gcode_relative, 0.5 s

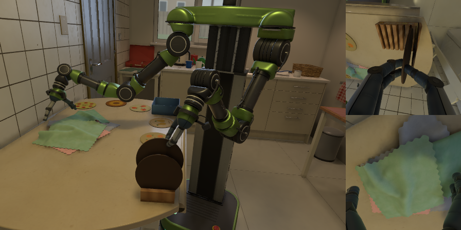R 378 -771 879, 0 0 -100, -100 -6 0, 126, tips 0 -97 131, 12 98 132, -12 97 132. L 558 -38 997, 4 -43 -90, 95 29 -9, 0, tips 0 9 144, 12 -6 146, -12 -6 146. Base. Camera 1146 203 1342, -86 -35 -36, -40 92 6

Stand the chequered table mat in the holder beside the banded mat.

T2 G91 G1 X-0.2 Y1.1 Z-8.0 A-1.8 B3.8 C-1.0 S0.3
